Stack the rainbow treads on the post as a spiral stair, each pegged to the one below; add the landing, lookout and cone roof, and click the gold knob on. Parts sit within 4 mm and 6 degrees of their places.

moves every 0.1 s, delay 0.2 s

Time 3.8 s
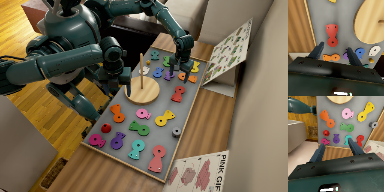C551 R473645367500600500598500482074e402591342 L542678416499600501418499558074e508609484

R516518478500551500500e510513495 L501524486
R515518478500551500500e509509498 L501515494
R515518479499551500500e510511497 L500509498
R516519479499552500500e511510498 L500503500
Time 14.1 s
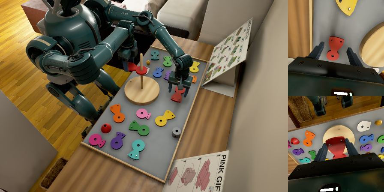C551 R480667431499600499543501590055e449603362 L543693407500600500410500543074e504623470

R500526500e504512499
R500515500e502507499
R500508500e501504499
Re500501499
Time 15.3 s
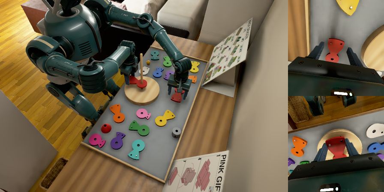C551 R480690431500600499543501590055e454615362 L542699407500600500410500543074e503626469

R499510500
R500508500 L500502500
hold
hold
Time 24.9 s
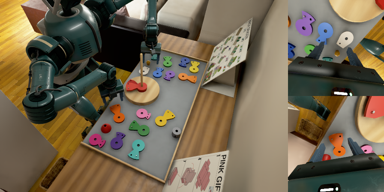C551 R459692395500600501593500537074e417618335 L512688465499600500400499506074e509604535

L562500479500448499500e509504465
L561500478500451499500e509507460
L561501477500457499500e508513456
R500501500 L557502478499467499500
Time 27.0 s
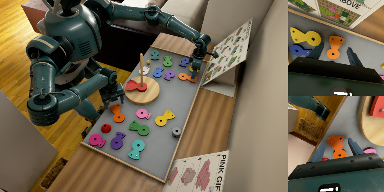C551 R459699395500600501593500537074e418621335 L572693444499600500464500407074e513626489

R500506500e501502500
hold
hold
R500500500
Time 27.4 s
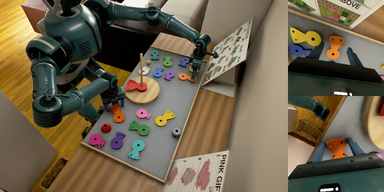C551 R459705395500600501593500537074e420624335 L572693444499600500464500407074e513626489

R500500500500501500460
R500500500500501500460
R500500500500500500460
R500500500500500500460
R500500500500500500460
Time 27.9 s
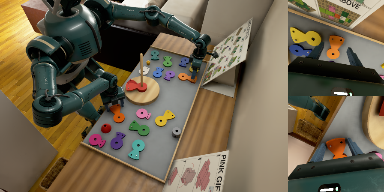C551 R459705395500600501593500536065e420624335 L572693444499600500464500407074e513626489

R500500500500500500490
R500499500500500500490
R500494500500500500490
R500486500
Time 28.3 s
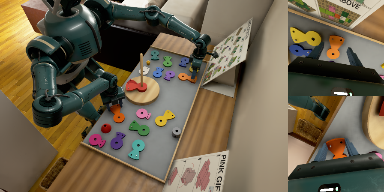C551 R459705395500600501593500536055e420624335 L572693444499600500464500407074e513626489

R501472501500498500500
R503460503500495500500
R506448506499484500500
R508440508499471501500
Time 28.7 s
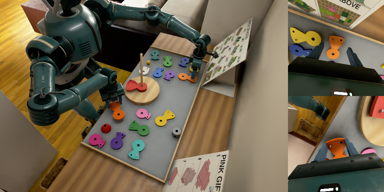C551 R460696395500600501592500538055e418621335 L572693444499600500464500407074e513626489

R509437509500460501500e502472508
R510437509500453500500e503473510
R511436510500449500500e507476511
R511436511500448501500e511479513
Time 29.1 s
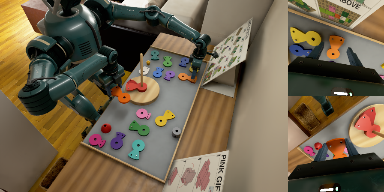C551 R463669399500600500564500576055e418609338 L572693444499600500464500407074e513626489

R513438513500449501500e516480516
R515441514500452500500e520482519
R517450516500461500500e522483521
R518461518500472500500
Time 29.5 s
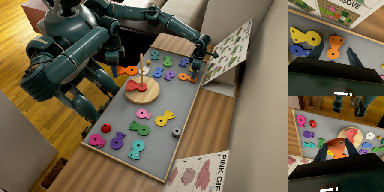C551 R468642404499600500493500600055e422600343 L572693444499600500464500407074e513627489

R521478521499483500500
R522493522500491500500
R517506516
R509513508
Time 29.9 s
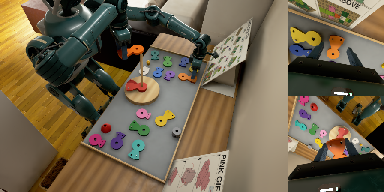C551 R477628412499600499457500590055e432593352 L572693444499600500464500407074e513626489

R503513503500500499500
R501508501
R500503500
hold
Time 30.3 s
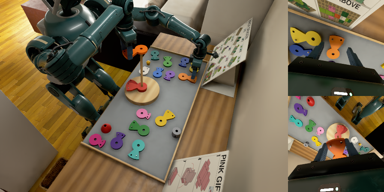C551 R480632416500600500456500590055e438595356 L572693444499600500464500407074e513626489

R500500500
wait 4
R500506500
R500511500e499502498
R500512500
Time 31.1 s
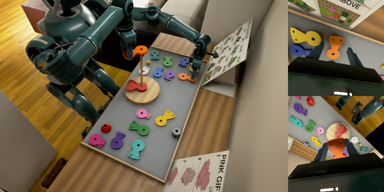C551 R480633416500600500456500590055e438595355 L572693444499600500464500407074e513626489

R499511500
R500512500
R500511500
R500506500
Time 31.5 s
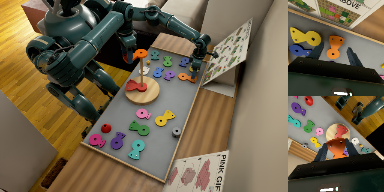C551 R480638415500600500456500590055e438597354 L572693444499600500464500407074e513626489

hold
hold
hold
R500506500
R500513501
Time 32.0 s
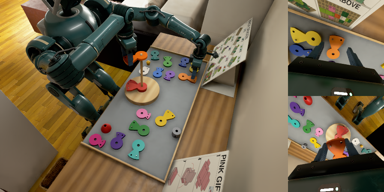C551 R480640415500600500456500590055e438598354 L572693444499600500464500407074e513626489

R500524500
R500535500e503513495
R500543500e504516495
R500546500e505520495
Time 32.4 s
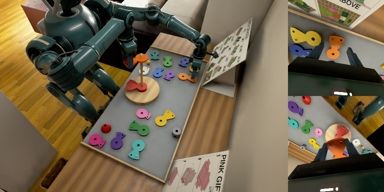C551 R480646416500600500456500590055e439601353 L572693444499600500464500407074e513626489

R500547500e506522496
R500547500e506520498
R500546500
R500544500
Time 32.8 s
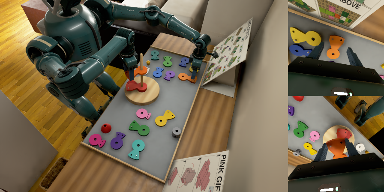C551 R480666415499600500456500590055e441609351 L572693444499600500464500407074e513626489

R500537500
R500528500
R500518500
R500512500
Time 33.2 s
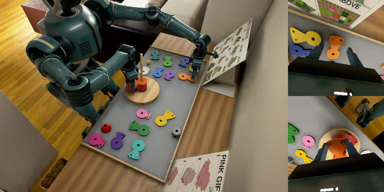C551 R480685415499600500456500590055e443618350 L572693444499600500464500407074e513626489

R500508500
R500506500
R500504500
hold
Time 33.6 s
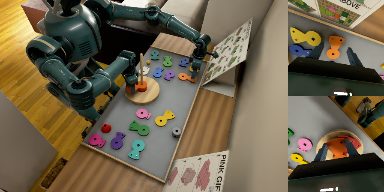C551 R480692415500600500456500590055e444622350 L572693444499600500464500407074e513626489

hold
R500501500500500501520
hold
hold
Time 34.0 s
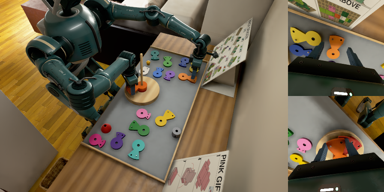C551 R480692415500600500456500590055e444622350 L572693444499600500464500407074e513626489

hold
R499499500 L501499501
R496495498 L502496504500499500500
R493489494500501500500 L503492508500498500500
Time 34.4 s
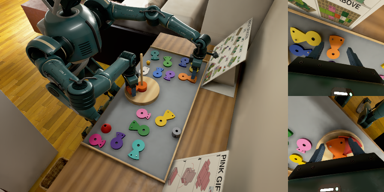C551 R480693415499600500456499590075e444623350 L572693444499600500464500407074e513626489

R491480485500504499500 L506487515500497500500
R490473476500509499500 L508487518500496500500
R496472466500523500500e469484481 L506495513
R504474460500538501500 L503504508
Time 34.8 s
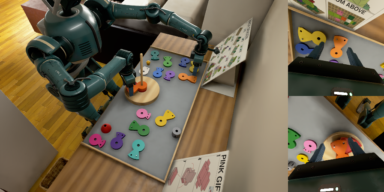C551 R477686411500600500460500592075e440620347 L574689449499600500467500406074e514624492

R513480462500547500500 L501508503
R519486467500550500500 L500506501
R526490472500551500500e497493500 L500503500
R530493475499551500500e505492505
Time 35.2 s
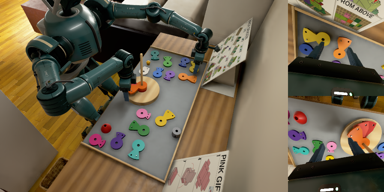C551 R480676395500600501517499598075e428615340 L576690452499600500468499405074e514624494

R533496478499550499500e510495507
R534498480499550499500e514497509
R536499481499551500500e518497512
R537500483499551500500
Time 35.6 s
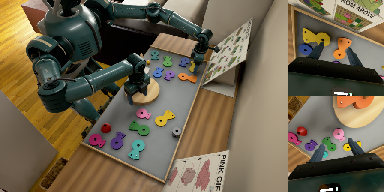C551 R493673384501600500581500558075e429613342 L576690452499600500468500405074e514625494

R539501483499550499500
R541502482499547499500
R542503481499537500500
R540505482499524500500
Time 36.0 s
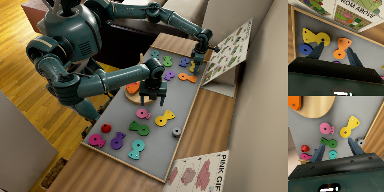C551 R510673375500600498599500485075e438612348 L576690452500600500468500405074e514625494

R530509487499512499500
R519511493
R509509496
R503507499
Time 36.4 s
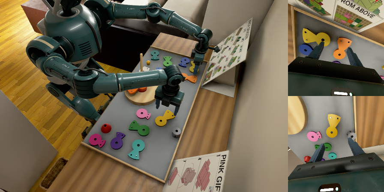C551 R525675369499600498589500454075e450616357 L576690452500600500468500405074e514625494

hold
hold
hold
B500500499
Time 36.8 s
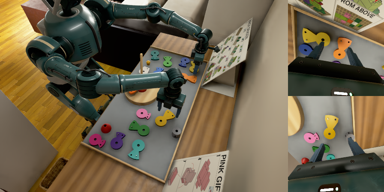C551 R526678368499600498589499455075e452618359 L576690452499600500468500405074e514625494

B500500492
B500500481
B500500477
B500500486
hold
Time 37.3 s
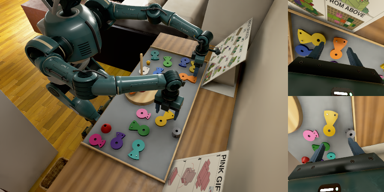C551 R522678364499600497588499452075e449618357 L575690446499600500465499406074e515625491

hold
hold
hold
hold
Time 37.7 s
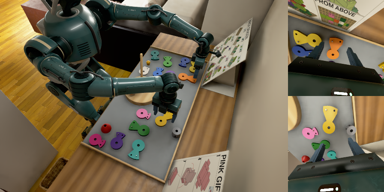C551 R521678362499600498587499451075e446618356 L575690443499600500463500407074e516625488

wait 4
L500507500
L500515500
L500524499
L500530499
L500526500
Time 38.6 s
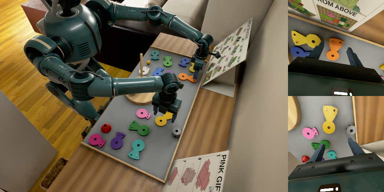C551 R521678362499600498587499451075e446618356 L575693443499600500463499407074e516627488

L500517500
L500508500
hold
hold
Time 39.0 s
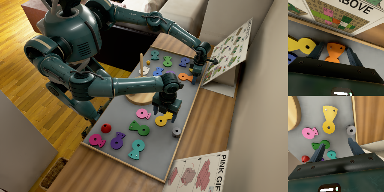C551 R521678362499600498587499451075e446618356 L575704443499600500463499407074e515633486

hold
L500500500500500500460
L500500500500500500460
L500500500500500500460
L500500500500500500460
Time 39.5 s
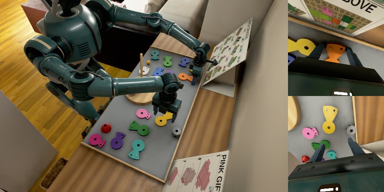C551 R521678362499600498587499451075e446618356 L575705443499600500463499407068e515634486

L500500500500500500460
L500500500500500500490
L500496500500500500490
L500490500500500500490
L497480498
